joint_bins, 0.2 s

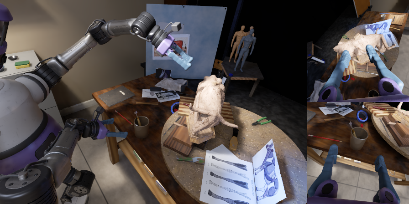R joints 99 4 -110 117 22 -55 -83, 409 157 135, 56 66 -50, 76 -65 0, 100. L joints 129 39 -106 79 -95 57 38, 682 243 452, 83 -11 -55, -14 -99 -1, 44. Torso joints 162. Camera 638 -400 736, -10 79 -60, 99 15 4

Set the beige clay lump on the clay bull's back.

128 128 128 128 128 128 128 255 134 136 129 141 127 134 133 112 128
